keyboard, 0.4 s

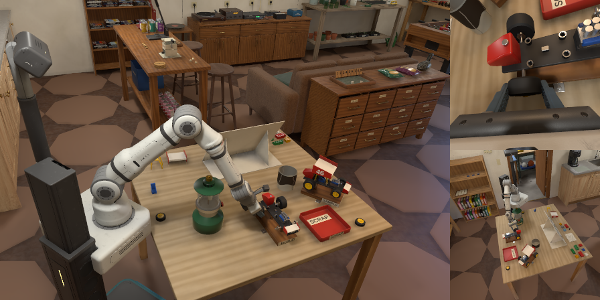R 202 1064 1184, 42 80 42, 40 25 -88, 55. Base. Camera 1148, 3 54 84, 100 -5 0

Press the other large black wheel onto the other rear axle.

> d1 w1 z12
